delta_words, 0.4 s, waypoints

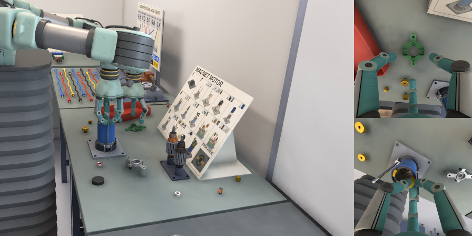R -194 457 1133, -3 100 5, 31 6 -95, 5, tips 0 -11 147, 9 5 146, -9 5 146. L -138 527 1351, 0 100 0, 87 0 -50, 78, tips 0 47 146, 41 -23 147, -41 -24 146. Base. Camera 1378, 3 36 93, 100 -8 0

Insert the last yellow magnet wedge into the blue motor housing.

R right 0 tipaway 0 open 3t500497500i502502500m498501500 L right 0 close 1t500500500i500500499m500500500 B500500500
